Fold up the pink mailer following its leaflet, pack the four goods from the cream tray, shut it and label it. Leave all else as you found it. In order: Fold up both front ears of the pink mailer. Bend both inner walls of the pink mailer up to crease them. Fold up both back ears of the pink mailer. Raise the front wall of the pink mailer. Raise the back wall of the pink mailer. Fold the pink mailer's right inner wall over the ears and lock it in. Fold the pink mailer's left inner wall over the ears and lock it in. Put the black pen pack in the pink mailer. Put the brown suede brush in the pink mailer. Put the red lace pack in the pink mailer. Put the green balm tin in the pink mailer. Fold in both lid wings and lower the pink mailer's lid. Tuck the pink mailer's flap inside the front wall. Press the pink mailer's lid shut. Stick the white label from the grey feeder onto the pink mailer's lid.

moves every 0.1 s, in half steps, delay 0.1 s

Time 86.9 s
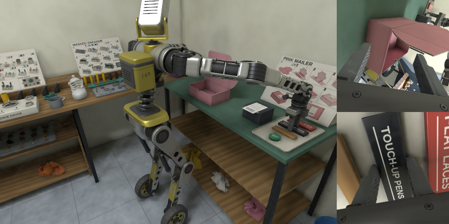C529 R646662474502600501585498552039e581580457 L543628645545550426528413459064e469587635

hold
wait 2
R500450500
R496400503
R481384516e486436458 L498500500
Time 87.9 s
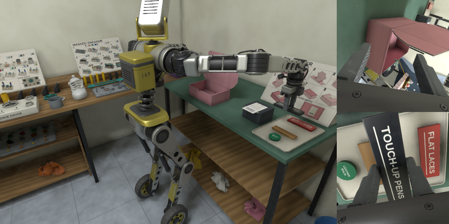C529 R637636484502600501585498552039e577565445 L542628645545550426528413459064e469587635

R410498593e498490498
R410502593e504492511
R410502593e511492524
R410502593e515488538
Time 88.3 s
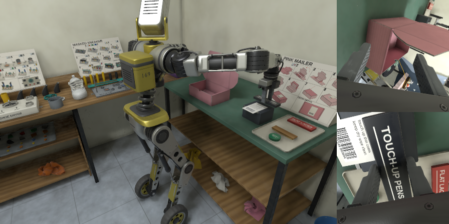C529 R617635503502600501586498552039e576563445 L543628645545550426528413459064e469587635

R410502595e517486548
R413502596e520488561
R417502599e520488573
R422502601500498502500e518490584
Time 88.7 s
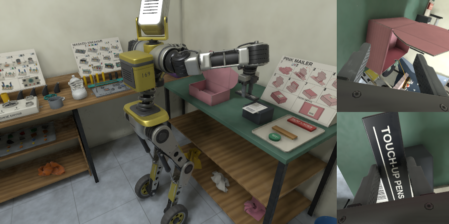C529 R597635525502600501585498552039e580560455 L543628645545550426528413459064e469587635

R426500604e513488597
R431500607
R433500609
R433500609
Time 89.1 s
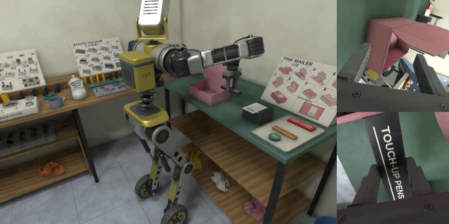C529 R581635548501600500585499553039e582557476 L542628645545550426528413459064e469587635

R436500610e481498612
R436502610
R437508608
R447534594
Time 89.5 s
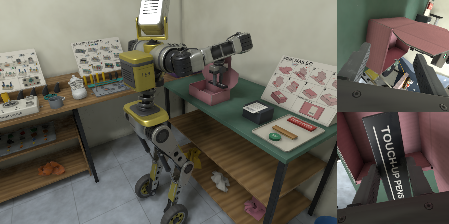C529 R567636572501600500585499553039e578558501 L542628645545550426528413459064e469587635

R463560574e464542578
R482582544e473546552
R496592521
R503586506
